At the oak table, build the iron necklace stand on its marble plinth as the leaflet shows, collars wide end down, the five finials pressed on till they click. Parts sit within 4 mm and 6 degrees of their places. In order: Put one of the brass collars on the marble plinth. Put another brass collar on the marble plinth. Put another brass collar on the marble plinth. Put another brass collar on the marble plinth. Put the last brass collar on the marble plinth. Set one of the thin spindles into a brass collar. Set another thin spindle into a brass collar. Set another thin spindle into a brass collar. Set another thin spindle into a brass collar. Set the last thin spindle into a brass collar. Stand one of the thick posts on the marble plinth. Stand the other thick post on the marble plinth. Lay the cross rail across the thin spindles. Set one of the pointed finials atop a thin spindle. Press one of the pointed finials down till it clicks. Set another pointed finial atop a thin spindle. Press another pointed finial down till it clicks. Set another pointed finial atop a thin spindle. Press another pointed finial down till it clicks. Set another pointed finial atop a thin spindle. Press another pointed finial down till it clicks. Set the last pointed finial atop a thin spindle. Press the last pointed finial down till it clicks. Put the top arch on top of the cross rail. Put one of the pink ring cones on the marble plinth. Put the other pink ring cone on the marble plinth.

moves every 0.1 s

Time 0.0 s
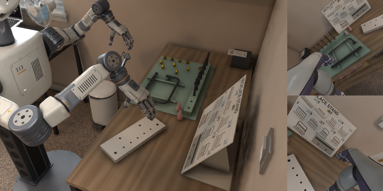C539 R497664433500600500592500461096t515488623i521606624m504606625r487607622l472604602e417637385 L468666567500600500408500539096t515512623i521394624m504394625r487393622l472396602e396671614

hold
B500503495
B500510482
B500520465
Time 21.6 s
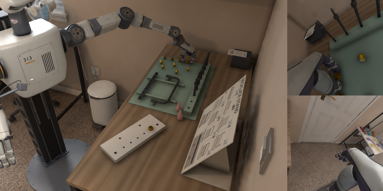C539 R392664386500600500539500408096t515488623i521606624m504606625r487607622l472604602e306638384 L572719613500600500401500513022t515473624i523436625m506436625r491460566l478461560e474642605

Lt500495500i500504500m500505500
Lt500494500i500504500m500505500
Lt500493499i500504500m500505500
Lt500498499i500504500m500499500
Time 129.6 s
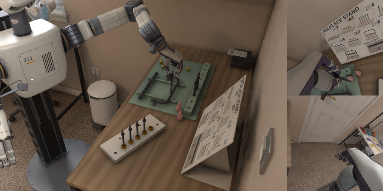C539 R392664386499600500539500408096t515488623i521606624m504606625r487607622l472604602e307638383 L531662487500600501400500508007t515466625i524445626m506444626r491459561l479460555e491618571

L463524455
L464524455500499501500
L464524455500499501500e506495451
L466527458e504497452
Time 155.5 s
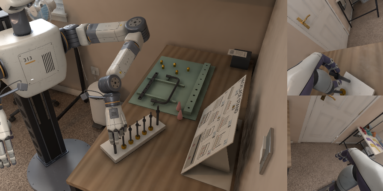C539 R392664386500600500539500408096t515488623i521606624m504606625r487607622l472604602e306638384 L470695425502600497479504598018t514470624i524437625m506437626r490458558l478459552e494624525

Li500494500m500494500r500501504l500501504
Lt500502500i500497500
Lr500500504l500500503
L500495500r500500503l501501503
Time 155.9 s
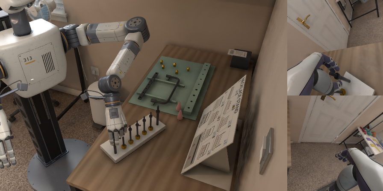C539 R392664386500600500539500408096t515488623i521606624m504606625r487607622l472604602e306638384 L470695425502600497479504598026t514474624i524433625m506433626r490459563l478459556e494624525

L500485500m500501500l501501503
L500472501t501502500i500498500m500498500r500500502e497482505
L501461503500499500500r500500502e496477508
L504460514500497500500r500501501l500500501e498478519
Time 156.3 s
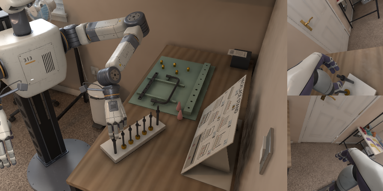C539 R392664386500600500539500408096t515488623i521606624m504606625r487607622l472604602e306638384 L471684425502600497478504597029t515475624i524431625m506431626r490459565l479461559e493619526

L509467532500493501500t500501500r500501501e502484536
L514483548500490501500e504492548
L518498556500487501500e504500553
L519510559501487500500
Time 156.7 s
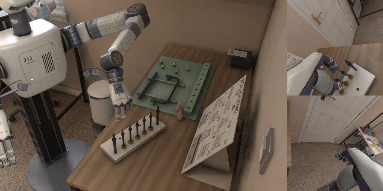C539 R392664386500600500539500408096t515488623i521606624m504606625r487607622l472604602e306638384 L476679443502600496465504593030t515476624i524431626m506431626r490460566l479461560e494615542

L518514560501486500500
L518514559501487500500
L518513559501486501500e493516557
L518513560501487501500e488517559
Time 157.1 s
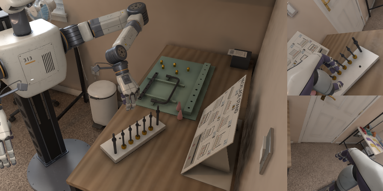C539 R392664386500600500539500408096t515488623i521606624m504606625r487607622l472604602e306638384 L483684466502600497448503585030t515476624i524431626m506431626r490460566l479461560e494621565

L518513559501487501500
L518514559501487500500
L518514559501486500500
L518514560501486500500
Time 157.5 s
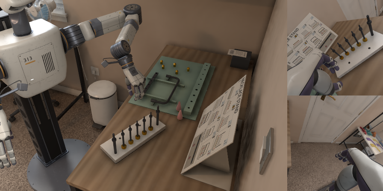C539 R392664386500600500539500408096t515488623i521606624m504606625r487607622l472604602e306638384 L490689489502600498434503575030t515476624i524431626m506431626r490460566l479461560e486631588

L517513559501487501500
L518513559501487501500
L518513559501487500500
L518514559501487500500e449534540
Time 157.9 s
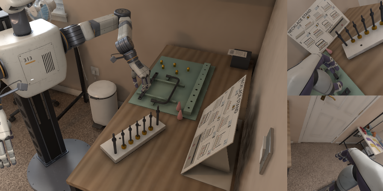C539 R392664386500600500539500408096t515488623i521606624m504606625r487607622l472604602e306638384 L497694512501600499422502562030t515476624i524431626m506431626r490460566l479461560e470644609

L518514559501486501500e447533536
L518514560500486501500e444530531
L518513560500486500500e447524523
L517516556501488500500e452518519
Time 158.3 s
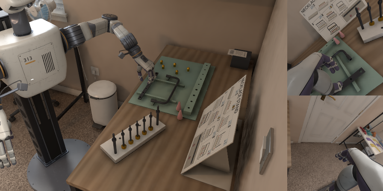C539 R392664386500600500539500408096t515488623i521606624m504606625r487607622l472604602e306638384 L504699535500600499412501547030t515476624i524431626m506431626r490460566l479461560e449656621

L515521548501489500500e462513512
L511525535501492500500e473508508
L506524520e484506504
L502518507
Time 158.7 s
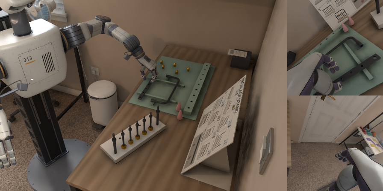C539 R392664386500600500539500408096t515488623i521606624m504606625r487607622l472604602e306638384 L507708547500600500408500539030t515476624i524431626m506431626r490460566l479461560e437660625

L501509501500499500500
hold
L500500500
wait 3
L501507500
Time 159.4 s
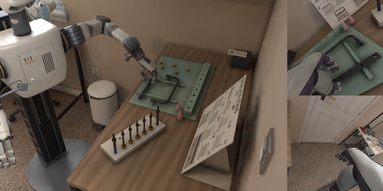C539 R392664386500600500539500408096t515488623i521606624m504606625r487607622l472604602e306638384 L507710547500600500408500538030t515476624i524431626m506431626r490460566l479461560e437660625

L502514501
L502518501
L501516500
L500511500
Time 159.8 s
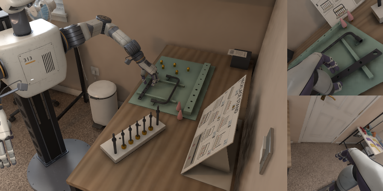C539 R392664386500600500539500408096t515488623i521606624m504606625r487607622l472604602e306638384 L508715547500600500408500538030t515476624i524431626m506431626r490460566l479461560e438660625

hold
hold
Lt500495500i500505500m500506500
hold
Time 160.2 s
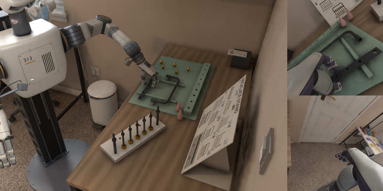C539 R392664386500600500539500408096t515488623i521606624m504606625r487607622l472604602e306638384 L508716547500600500408500538028t515475624i524432626m506432626r490460566l479461560e438660625

Lt500495500i500506500m500506500
Lt500495500i500506500m500506500
Li500506500m500506500
Lt500498500i500506500m500506500
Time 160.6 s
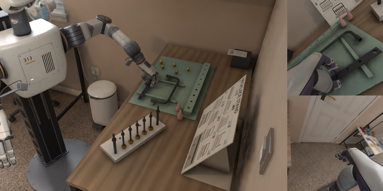C539 R392664386500600500539500408096t515488623i521606624m504606625r487607622l472604602e306638384 L508716547500600500408500538016t515470625i524439626m506439626r490460566l479461560e438660625

Lt500497499i499502499m500502498
Lt501490497i499503498m500504497r500500498l500500498
Lt501484495i499505498m500505497r500500497
Lt501484495i499506498m500507497l501500497
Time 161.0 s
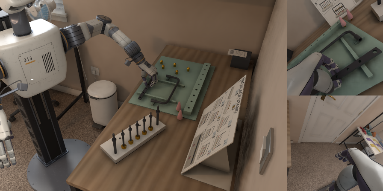C539 R392664386500600500539500408096t515488623i521606624m504606625r487607622l472604602e306638384 L508716547500600500408500538014t515469624i524440625m506440625r490460564l479461558e438660625

Li499507498r500500497
Lr500500497l501499498
Ll500500498
Lr500500497l500500498
hold
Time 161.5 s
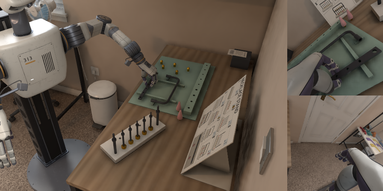C539 R392664386500600500539500408096t515488623i521606624m504606625r487607622l472604602e306638384 L508716547500600500408500538013t516468624i524440626m507440625r491460560l479460555e438660625

Lr500500497l500499498
L500494499
L499484497501501500500e502500499
L498477485501502500500r499499499l500499498e512498497
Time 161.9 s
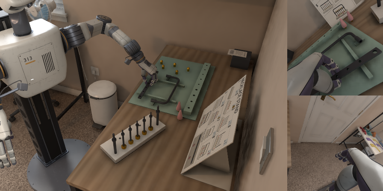C539 R392664386500600500539500408096t515488623i521606624m504606625r487607622l472604602e306638384 L508713546500600500408500539013t515468624i524440626m507440625r491460558l479459553e438660625

L495475466500504500500e529494491
L493477450500506500500
L493480442500507500500r500498499e557472479
L492481441500508501500
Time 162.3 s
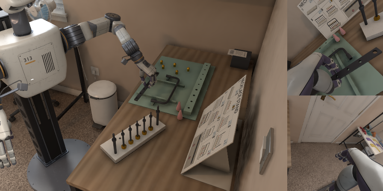C539 R392664386499600500539500408096t515488623i521606624m504606625r487607622l472604602e306638384 L506705528501600500411500546013t515468624i524440626m507440625r490458557l478459551e453654620

L491482441500508501500
L491481441500507500500
L492481441500507500500
L492481440500507500500
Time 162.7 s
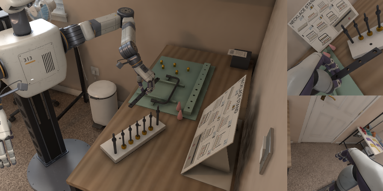C539 R392664386499600500539500408096t515488623i521606624m504606625r487607622l472604602e307638383 L502697505500600501416500555013t515468624i524440626m507440625r490458556l478459551e475641604

L492481442500507500500
L492481442499507500500e533466445
L492480441499508500500e528468443
L492481442500508500500e523472443
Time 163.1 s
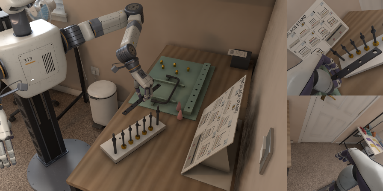C539 R392664386499600500539500408096t515488623i521606624m504606625r487607622l472604602e307638383 L499690483500600500422500562013t515468624i524440626m507440625r490458556l478459551e489629583

L491481442500508500500e518475442
L491481442500507500500e513477443
L492481441499507500500e508478443
L492482443499507500500
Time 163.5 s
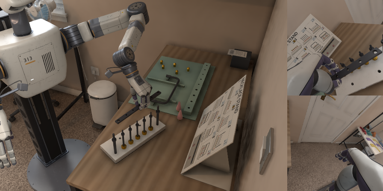C539 R392664386499600500539500408096t515488623i521606624m504606625r487607622l472604602e307638383 L496684463500600501427499569013t515468624i524440626m507440625r490458556l478459551e494620561

L493483447499507500500
L494491459500505500500
L496502474500503500500
L498508488
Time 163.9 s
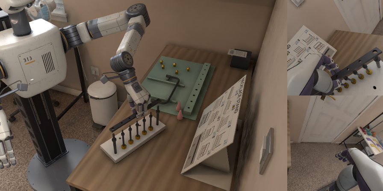C539 R392664386500600500539500408096t515488623i521606624m504606625r487607622l472604602e306638384 L494681446500600501433499574013t515468624i524440626m507440625r490458556l478459551e495616545

L500506496
hold
hold
hold
L500501500
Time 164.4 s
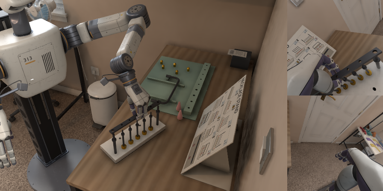C539 R392664386500600500539500408096t515488623i521606624m504606625r487607622l472604602e306638384 L494682446500600500433499574013t515468624i524440626m507440625r490458556l478459551e495617544

L500503500499500500500
L500505500
L501506500499500500500t502486496r500499499
L500506500499500500500
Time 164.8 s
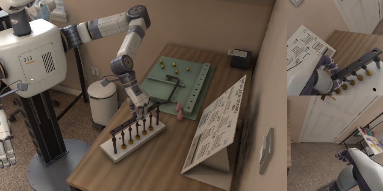C539 R392664386500600500539500408096t515488623i521606624m504606625r487607622l472604602e306638384 L494684445500600499433500574013t516468624i524440626m507440625r490457556l478459551e495618544

L500506500
L500505500
L500505500
L500504500
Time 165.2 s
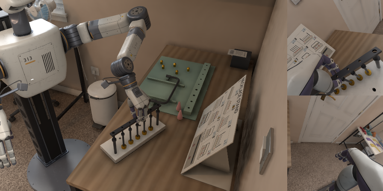C539 R392664386500600500539500408096t515488623i521606624m504606625r487607622l472604602e306638384 L494686445500600499433501574013t516468624i524440626m507440625r490457556l478459551e496619544

hold
hold
hold
hold
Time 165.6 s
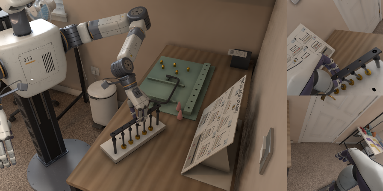C539 R392664386500600500539500408096t515488623i521606624m504606625r487607622l472604602e306638384 L494687445500600499433501574013t516468624i524440626m507440625r490457556l478459551e496620544

L500501500500500499500
L500503500499500498500
L500505500
L500505500
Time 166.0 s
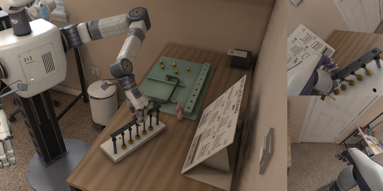C539 R392664386500600500539500408096t515488623i521606624m504606625r487607622l472604602e306638384 L494688445501600498433503574013t516468624i524440626m507440625r490457556l478459551e496620544

L500505500e500500499
L500506500e500499499
L499506500
L499506500
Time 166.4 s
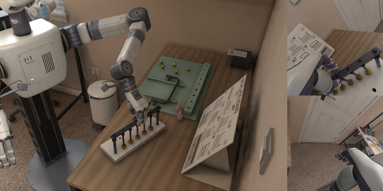C539 R392664386500600500539500408096t515488623i521606624m504606625r487607622l472604602e306638384 L494690445501600498433502574013t516468624i524440626m507440625r490457556l478459551e496620543

L500505500
L500505500
L500505500
L500505500
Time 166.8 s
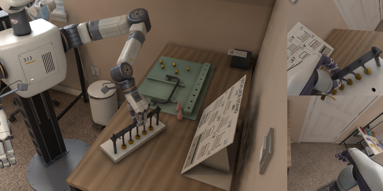C539 R392664386500600500539500408096t515488623i521606624m504606625r487607622l472604602e306638384 L494693445501600498433502574013t516468624i524440626m507440625r490457556l478459551e496622543

L500503500
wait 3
Lt501489497i499506498m499506498
Lt500496499i500502499m500502499
Lt500501500i500499500m500499500
Lt500503500i500497500m500497500
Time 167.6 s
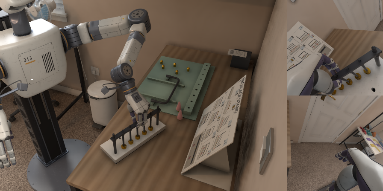C539 R392664386500600500539500408096t515488623i521606624m504606625r487607622l472604602e306638384 L494693445501600498433502574016t516470624i524439626m507439626r490457556l478459551e496622543

Lt500505500i500495500m500495500
Lt500506500i500493500m500493500r500502504l500500503
Lt500502500i500495500m500495500l500501503
Lr500502507l501502506
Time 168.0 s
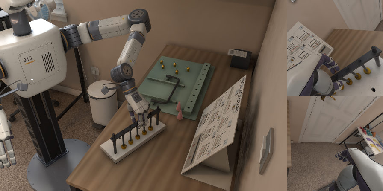C539 R392664386500600500539500408096t515488623i521606624m504606625r487607622l472604602e306638384 L494693445501600498433502574027t516475624i524432625m507432626r490459559l478459554e496622543

L500499500i499500500r500500504l500501503
L500490500m500501500r500500502l500500503
L501478502t499500500r500500502l500500502
L504463509
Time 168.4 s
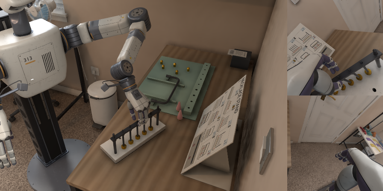C539 R392664386500600500539500408096t515488623i521606624m504606625r487607622l472604602e306638384 L494688446502600498433503574026t515474624i523433625m507433626r490459563l478460558e496621544

L508457519500501500500r500500502e494481528
L514464534r500500502l500500501
L519480546
L522497554501501500500r500501501
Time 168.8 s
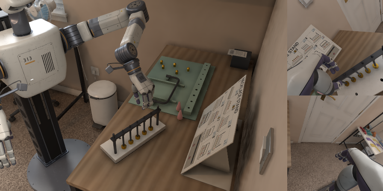C539 R392664386500600500539500408096t515488623i521606624m504606625r487607622l472604602e306638384 L499676459502600498433503575026t515474624i523433625m507433626r490459566l478460559e494617558

L524507556l501501501
L523512555501501501500
L523513554e483523555
L522513554501501500500e479523553
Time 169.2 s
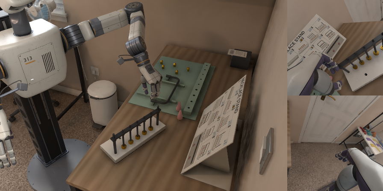C539 R392664386500600500539500408096t515488623i521606624m504606625r487607622l472604602e306638384 L508680480501600498434502575026t515474624i523433625m507433626r490460566l479461560e489626580

L523513555
L523513555500501500500
L524513555500501501500
L523513555
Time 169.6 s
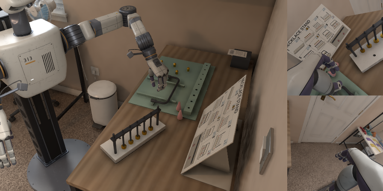C539 R392664386500600500539500408096t515488623i521606624m504606625r487607622l472604602e306638384 L517685501501600498436502576026t515474624i523433625m507433626r490460566l479461560e479637599

L523512555501501500500
L523512554
L523512554501501500500
L523513555e473520521
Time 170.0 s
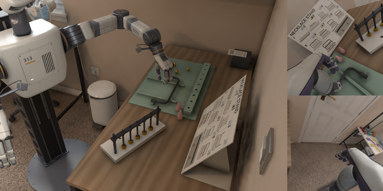C539 R392664386500600500539500408096t515488623i521606624m504606625r487607622l472604602e306638384 L526690522501600499436501577026t515474624i523433625m507433626r490460566l479461560e468646610

L523513555500501500500e475520517
L523513554500502500500e479518513
L522513554e482513510
L523513555501501500500e485511508
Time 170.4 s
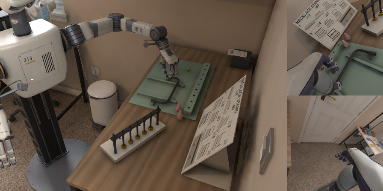C539 R392664386500600500539500408096t515488623i521606624m504606625r487607622l472604602e306638384 L535695543500600499438501578026t515474624i523433625m507433626r490460566l479461560e460652616

L523512555e489510505
L523512554501501500500
L522512554
L523513554501501500500
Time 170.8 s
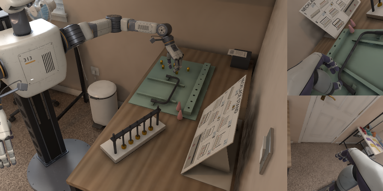C539 R392664386500600500539500408096t515488623i521606624m504606625r487607622l472604602e306638384 L544700564500600499439501579026t515474624i523433625m507433626r490460566l479461560e456655618

L522514553501501500500
L520519547e506501496
L516523538e507503495
L510524523
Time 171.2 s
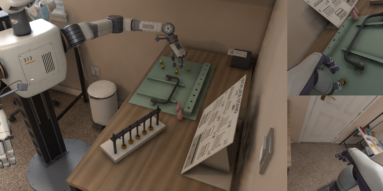C539 R392664386500600500539500408096t515488623i521606624m504606625r487607622l472604602e306638384 L551707581500600500439500580026t515474624i523433625m507433626r490460566l479461560e458655616

L505520511
L501512503
L500505500
L500501500
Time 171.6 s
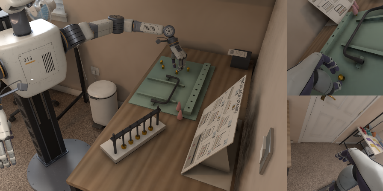C539 R392664386500600500539500408096t515488623i521606624m504606625r487607622l472604602e306638384 L551712583500600500439500579026t515474624i523433625m507433626r490460566l479461560e459655616

hold
hold
L501507499500501500500
L501514499
L501518499
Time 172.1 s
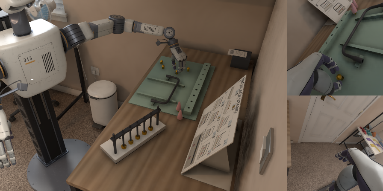C539 R392664386500600500539500408096t515488623i521606624m504606625r487607622l472604602e306638384 L552715583500600500440500580026t515474624i523433625m507433626r490460566l479461560e460655615

L500516500
L500510500
hold
hold
Lt500495500i500505500m500506500
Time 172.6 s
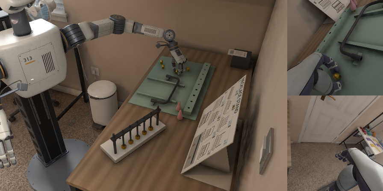C539 R392664386500600500539500408096t515488623i521606624m504606625r487607622l472604602e306638384 L552718583500600500440500580026t515474624i523433625m507433626r490460566l479461560e461655615

hold
Lt500495500i500505500m500506500
Lt500496500i500506500m500506500
Lt500496500i500505500m500506500
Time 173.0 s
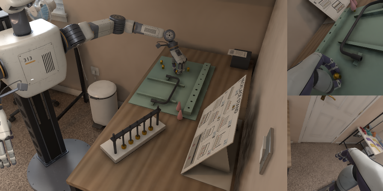C539 R392664386500600500539500408096t515488623i521606624m504606625r487607622l472604602e306638384 L552718583500600500440500580014t515468624i523439626m507440626r490460566l479461560e461655615

Lt500496500i500506500m499506500
Lt500501500i500506500m499501499
Lt500498500i500503500m500503499
Lt501493498i500502498m500504498l500500499
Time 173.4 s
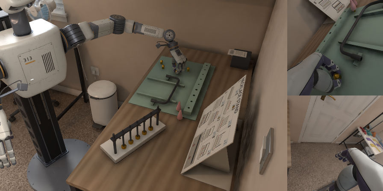C539 R392664386500600500539500408096t515488623i521606624m504606625r487607622l472604602e306638384 L552718583500600500440500580010t515469625i524444626m506443626r490460566l479461560e461655615

Li500501499r500500498l500500498
Lm500503499r500500497l500500497
Lt500495499i499502499r500500497
Li499503499r500499498l500499498
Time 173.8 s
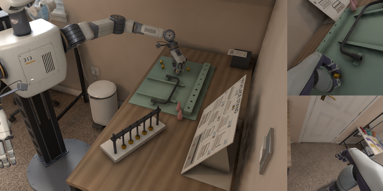C539 R392664386500600500539500408096t515488623i521606624m504606625r487607622l472604602e306638384 L552718583500600500440500580008t515466624i524443626m507444626r490460563l479461557e461655615

L500501500r500499498
hold
hold
hold
